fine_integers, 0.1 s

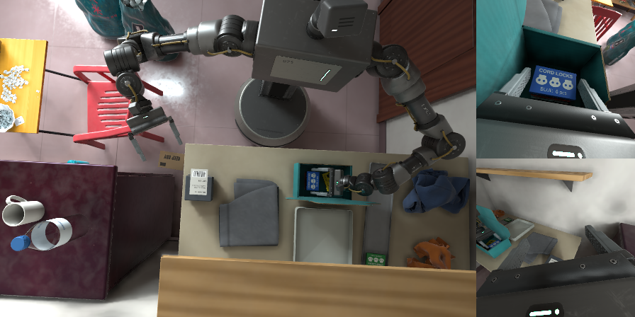R 489 -412 427, 81 55 -21, 59 -77 24, 110. L 495 181 60, 9 -81 -57, -99 -11 0, 94. Base. Camera 536 -162 1235, -7 -1 -100, -17 99 0
48943,-41221,42684,-20837,-9353,-18215,11000,49497,18059,5976,17456,-15664,9054,9351,0,0,0

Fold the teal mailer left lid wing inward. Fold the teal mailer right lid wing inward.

51132,-39663,41053,-20670,-7895,-17580,11000,49502,18067,5988,17453,-15664,9055,9351,-2,1,1
